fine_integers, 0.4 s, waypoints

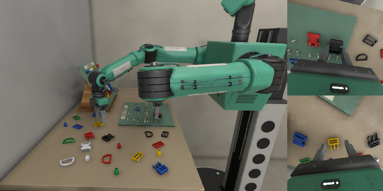R 716 38 41, 0 0 -100, -60 80 0, 60. L 423 -7 49, 0 0 -100, 0 100 0, 37. Base. Camera 493 850 453, 0 -95 -33, -100 -1 2
71603,3812,4146,-10009,29735,49,6005,42276,-667,4877,12,31376,44,3736,0,0,0

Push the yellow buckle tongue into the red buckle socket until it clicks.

71810,3014,2146,-9816,29807,67,6005,42276,-667,3477,-64,31375,53,36,-10,18,-3
